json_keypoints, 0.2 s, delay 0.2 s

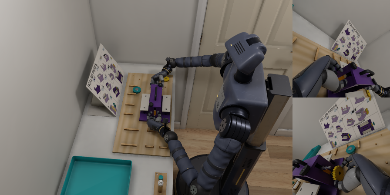R 485 -311 865, -16 93 -34, 98 10 -17, 27, tips 15 17 124, 15 73 125, 7 45 62, -10 43 56, -22 42 51. L 455 -60 913, 8 -98 -17, -98 -11 17, 13, tips 15 -27 124, 15 -67 125, 6 -44 74, -10 -40 66, -21 -39 60. Base. Camera 293 947 2147, 14 -67 -73, -98 -20 0
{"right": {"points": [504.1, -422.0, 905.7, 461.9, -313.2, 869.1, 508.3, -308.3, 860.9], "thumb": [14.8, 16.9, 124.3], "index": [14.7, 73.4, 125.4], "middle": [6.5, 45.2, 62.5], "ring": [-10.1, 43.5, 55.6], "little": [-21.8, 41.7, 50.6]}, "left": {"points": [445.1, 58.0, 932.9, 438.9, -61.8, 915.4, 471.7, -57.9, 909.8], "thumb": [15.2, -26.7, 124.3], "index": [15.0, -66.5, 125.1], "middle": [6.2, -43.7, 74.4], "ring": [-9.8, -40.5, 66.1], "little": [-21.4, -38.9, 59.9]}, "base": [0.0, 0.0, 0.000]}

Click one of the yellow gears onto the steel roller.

{"right": {"points": [503.7, -410.9, 904.8, 467.9, -301.3, 867.8, 499.5, -297.6, 862.2], "thumb": [15.6, 29.4, 122.5], "index": [16.0, 60.8, 123.2], "middle": [6.6, 44.5, 62.7], "ring": [-10.2, 43.8, 55.5], "little": [-21.1, 40.8, 51.4]}, "left": {"points": [445.1, 58.0, 933.0, 439.0, -61.7, 915.5, 471.5, -57.9, 909.9], "thumb": [15.3, -26.5, 124.3], "index": [14.8, -66.9, 125.1], "middle": [6.1, -43.2, 73.9], "ring": [-9.8, -40.5, 66.2], "little": [-21.4, -38.9, 60.2]}, "base": [0.1, 0.0, 0.000]}
